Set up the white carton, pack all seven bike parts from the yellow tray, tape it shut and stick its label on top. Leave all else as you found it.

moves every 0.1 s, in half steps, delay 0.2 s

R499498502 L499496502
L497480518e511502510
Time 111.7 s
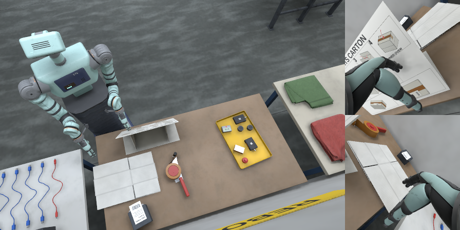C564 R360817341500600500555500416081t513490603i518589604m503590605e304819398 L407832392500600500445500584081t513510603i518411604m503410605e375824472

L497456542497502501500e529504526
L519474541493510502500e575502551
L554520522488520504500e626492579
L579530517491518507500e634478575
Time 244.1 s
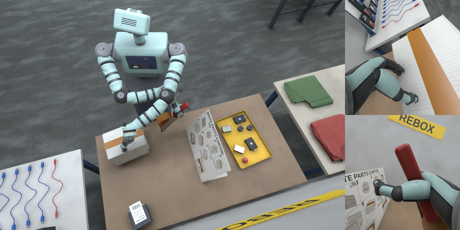C564 R511796389554576463506453412004t568516583i522533557m508530561e414768411 L422812347516596524567471569060t513497605i517424605m504424605e485749399

R480478480520508480500e470486484 L503406510503502503500t501485499i500512500m500508498
R477476481524508477500e464512493 L499392519500504511500t501474497i500518499m500511498
R473470481522508476500e455518494 L497390525500508513500t500503499i500496500m500501500
R465460479519508473500e452508491 L497392525500510513500t499511500m500496501
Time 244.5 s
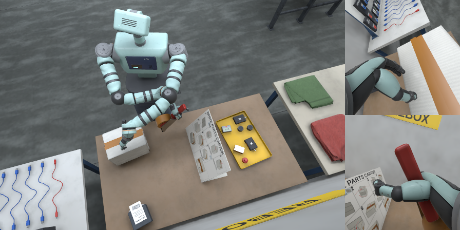C564 R508793385564572472495467406004t568516583i522533557m508530561e408767409 L423796349513596525569473567039t513484604i517436605m504430604e492740397

R459454472517508472500e447500489 L497394525499510515500m500495501
R456448469517506472500e444498490 L499394521499510515500i500496500
R452438469514504469500e440496490 L499394519498510512500
R447430472512504468500e439510499 L499394519497510509500
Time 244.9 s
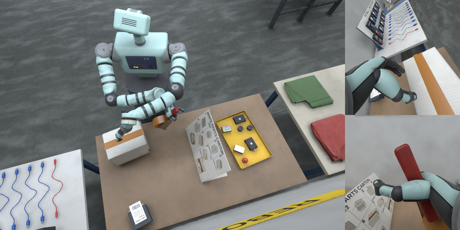C564 R500783379578559478484483403004t568516583i522534557m508530560e397769407 L422773353505597522576482562055t512494604i517427605m503427605e500729397

R443422475509504469500e445536511 L501394522495510509500
R438420477504502472500e453552523 L502394522495510509500
R434422478502502473500e458550527 L507394522493510506500
R431424479501500475500 L511396521494512504500
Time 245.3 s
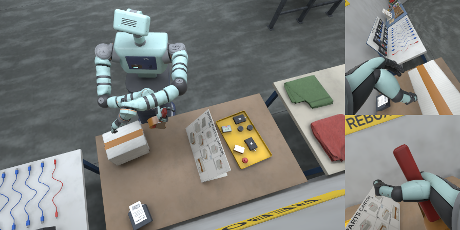C564 R488766372590539480480495402004t568516583i522534557m508530560e384776409 L422750357500598518582490557056t512495604i517426605m503427605e503719399

R429426484498500476500 L517398523492512504500
R426430487496498475500 L521400525490512503500
R422432490496496477500e432492511 L528402528489512502500
R419434493494496481500e427488513 L535406532487514500500
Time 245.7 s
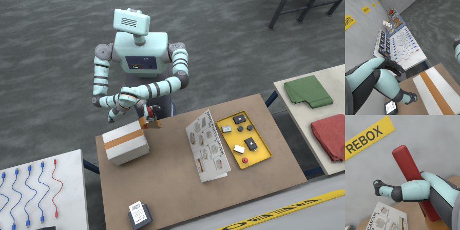C564 R472750367596520480480499402004t568516584i522534557m508530559e372778412 L425727361498599512587496549056t512495604i517426605m503427605e506708402

R419436500492496482500e427488518 L539412534488514498500
R416438503490496481500e425488523 L542418535488512498500
R435454504493496485500e441488521 L533440527490510498500
R471478502m501502495e472494511 L514472514
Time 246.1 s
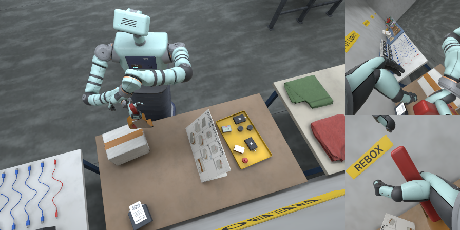C564 R453736366598503483483496402004t568516584i522534557m508530559e356776416 L434708368499600502591500541056t512495604i517426605m503427605e511699407

Re495498502 L505492504
Re498498499
Rm501502495e499498497
R502496505e499498497
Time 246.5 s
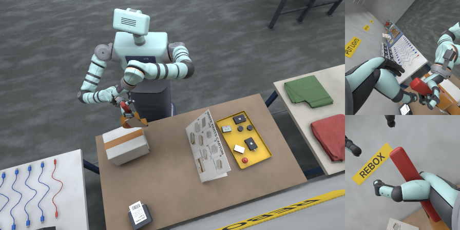C564 R449733366599500483483496401004t568516584i522534557m509531558e353776418 L436704369500600500592500538056t512495604i517426605m503427605e512698408

Re498496499
Rt514493490i497502495m496503496e496496499
Rt516488490i497501494e496496499 L500498504
Rt514488490i497501493m496503496e499496497
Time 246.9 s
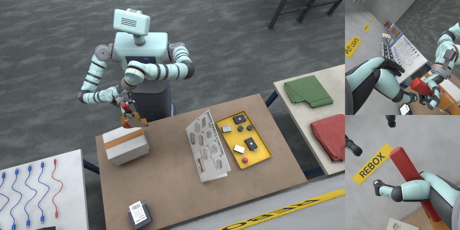C564 R450733366599500483483496401006t570514582i521534557m508531558e353776418 L436704369500600500592500538056t512495604i517426605m503427605e512698408

Rt509489491i497501492m496503495e498496499
Rt507490490i497502492m496503495e498496499
Rt505491491i496502493e496494499
Rt503495493m500503495e496496499
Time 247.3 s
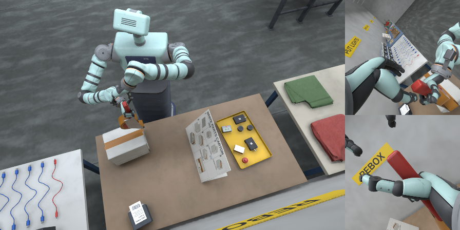C564 R450733366599500483483496401021t587499569i517532555m503532556e353776418 L436704369500600500592500538056t512495604i517426605m503427605e512698408

Rt502499496i499502495m503503496e496496499
R501496503499500502500e496496499
Re496496499
Re496496499
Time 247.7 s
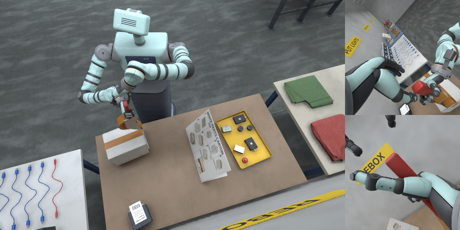C564 R450733366599499483483496401027t590493562i515532556m504532555e353776418 L436704369500600500592500538056t512495604i517426605m503427605e512698408

Re496494499
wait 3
R500496504
hold
hold
L504524506
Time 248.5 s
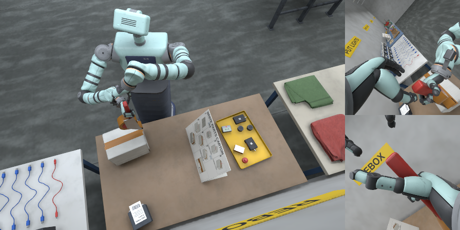C564 R449733366599499483483496401027t590493562i515532556m504532555e353776418 L436704369500600500592500538056t512495604i517426605m503427605e512698408

L506552507
L507556505
L505548504
L500540504
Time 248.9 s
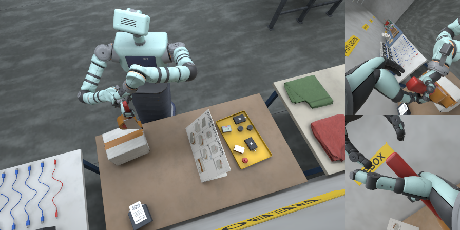C564 R449733366599499483483496401027t590493562i515532556m504532555e353776418 L436714369500600500592500539056t512495604i517426605m503427605e516703406

L500530504
L500516504
hold
hold
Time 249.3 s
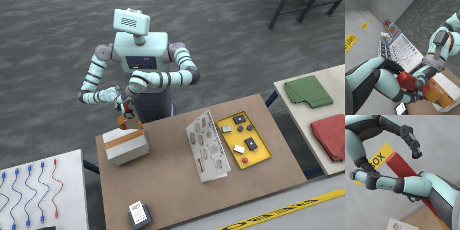C564 R450733366599499483483496401027t590493562i515532556m504532555e353776418 L436721369500600500592500538056t512495604i517426605m503427605e519707405

hold
hold
hold
L499498504
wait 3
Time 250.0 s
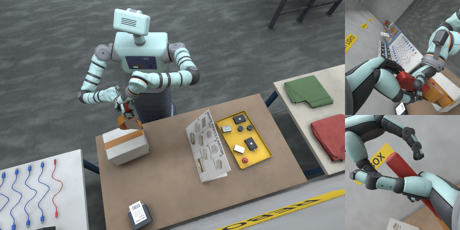C564 R449733366599499483483496401027t590493562i515532556m504532555e353776418 L436721369500600500592500538056t512495604i517426605m503427605e519707405

Lt500494500i500505500m500505500
hold
Lt500494500i500505500m500505500
Lt500495500i500505500m500505500
Lt500496500i500505500m500505500
Lt500496500i500505500m500505500
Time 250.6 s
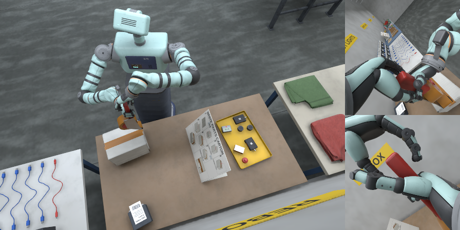C564 R450733366599499483483496401027t590493562i515532556m504532555e353776418 L436721369500600500592500538045t512489604i517432605m504432605e519707405

Lt500496500i500505500m500505500
Lt500496500i500505500m500505500
Lt500496500i500505500m500505500
Lt500496500i500505500m500505500
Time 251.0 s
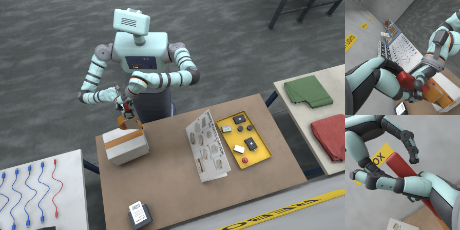C564 R449733366599499483483496401027t590493562i515532556m504532555e353776418 L436721369500600500592500538034t513484604i517438605m504438605e519707405

Lt500496500i500505500m500505500
Lt500496500i500505500m500505500
Lt500496500i500506500m500500499
Lt500496500i501500500m500499500
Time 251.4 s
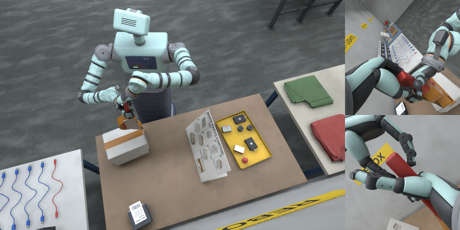C564 R450733366599499483483496401027t590493562i515532556m504532555e353776418 L436721369500600500592500538024t513480604i517443606m504443606e519707405

Lt500496500i500499500
Lt500496500
Lt500499500i500503500m500501500
Lt501488496i500512496m500506498
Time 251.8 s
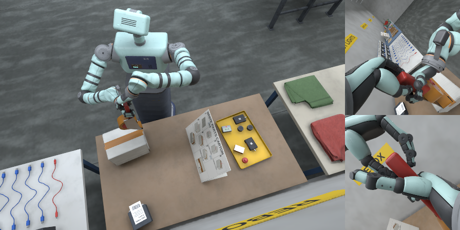C564 R450733366599499483483496401027t590493562i515532556m504532555e353776418 L436721369500600500592500538020t513476605i518444606m504443606e519707405

Lt503475490i499521493m500510496
Lt504467484i499525489m500513495
Lt504468484m500511495
Lt504467483i500525489m501512495
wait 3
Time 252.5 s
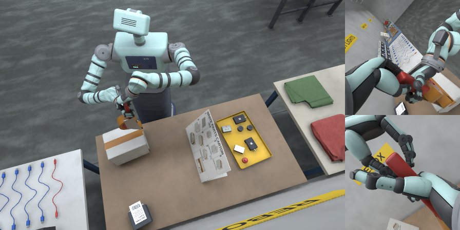C564 R450733366599500483483496401027t590493562i515532556m504532555e353776418 L436721369500600500592500538016t512474604i516446605m504445605e519707405

Rt507505486i500497504m500500508
Ri501498505m500502510
Rt507505487i502502510m500502511
Rt504499491i503503510m500504511
Rt502498495i502504510m500505511
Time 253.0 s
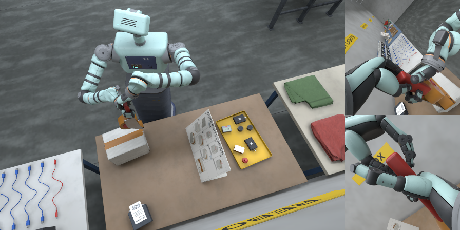C564 R450733366599500483483496401022t596497550i516530560m504532563e353776418 L436721369500600500592500538016t512473604i517445606m504445605e519707405

Rt501496493i501505510m500506511
Rt501498492i500507510m500507511
Rt502503493i500507510m500506509
Rt502508496i500501506m500504507
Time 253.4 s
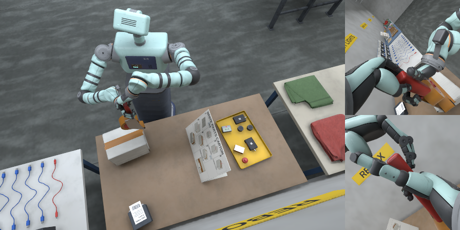C564 R449733366599500483483496401028t599496542i518536573m504538577e353775418 L436722369500600500592500538016t512473604i517445606m504445605e519707405

Rt501507499i500497503m500502506
Rt501506499i500496502m500501505
Rt501502497i500498503m500501505
R501498503t501501496i500500504m500502505
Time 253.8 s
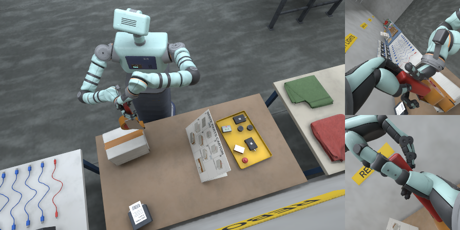C564 R449733366599500483483496401025t601502537i518538581m504543587e353775418 L436722369500600500592500538016t512473604i517445606m504445605e519707405

R497498501t501501496i500501505m500502505
R494496500t500501496i500501505m500502505
R492498499499500497500t500501499i500502505m500502505
R491498501t500500501i500502505m500503505e490498503
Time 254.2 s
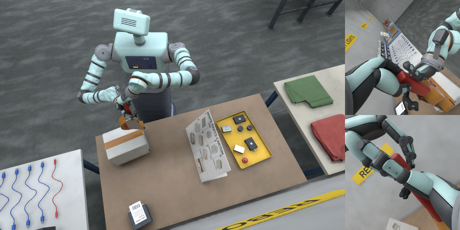C564 R449733366599500483483496402025t602504533i517537587m504545593e352775418 L436722369500600500592500538016t512473604i517445606m504445605e519707405

R489496500t500501498i500503505m500503505
R484494496t499497503i500503505m500503505
R478494496t498492505i500504504m500504505
R470496493t498491506i500504504m499505504
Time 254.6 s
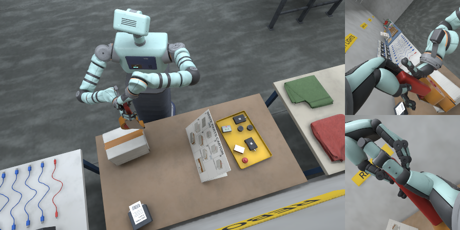C564 R446733365599499483483495402027t602505531i518540593m504549600e349774419 L436722369500600500592500538016t512473604i517445606m504445605e519707405

R459496491i500504504m499504503
R447494487i500504504
R430492482t499497499i500504504m500501501
R422488480i500504503 L500490504
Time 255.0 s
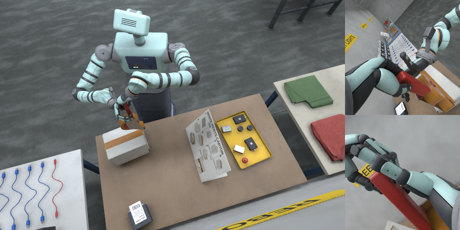C564 R438733362599499483483496402039t601498538i518545599m503554605e341771423 L436722369500600500592500538016t512473604i517445606m504445605e519707405

R449470488i500504503e459446519 L500470504
R484450498t500499500i500505503 L502448505
R503442503i500504503 L505436504
R508446503i500503502 L506440502
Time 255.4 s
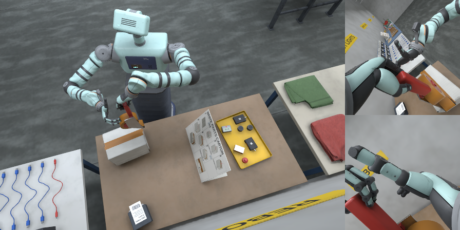C564 R425728358599499483483495402045t600495537i518550603m503554605e332760427 L436718370500600500592500538016t512473604i517445606m504445605e517704406

R505464504 L503464503
R501486503 L501486503
hold
hold
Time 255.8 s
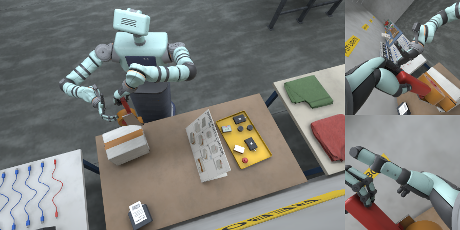C564 R426720358599499483483496402045t600497539i518554606m503554605e332755425 L436709370500600500592500538016t512473604i517445606m504445605e514700407

hold
hold
R504496506 L504494506
R504496506 L506494507
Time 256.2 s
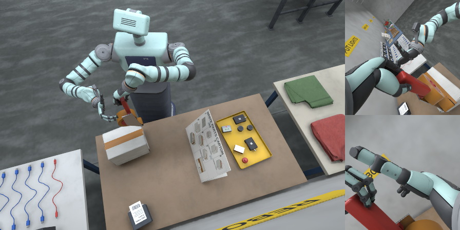C564 R425720358599499483483496402045t600497539i518554606m503554605e332755425 L436709369500600500592500538016t512473604i517445606m504445605e514700407

R505496504 L505496504
hold
hold
hold
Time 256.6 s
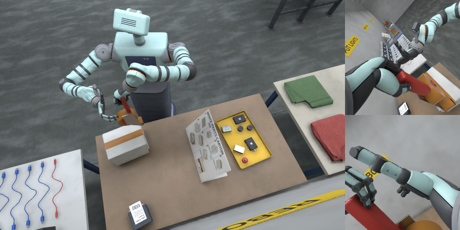C564 R426719358599499483483495402045t600497539i518554606m503554605e332755425 L436709370500600500592500538016t512473604i517445606m504445605e514700407

B500501497
B500502487
Lt504469484m500512495 B499505473
B499507460
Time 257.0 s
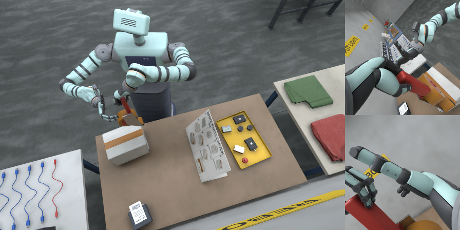C564 R425719358598499482482496402045t600497539i518554606m503554605e332755427 L435709370500600500593500538016t512473604i517445606m504445605e514700406

B499509449
B499511439
B499512433
B499513429
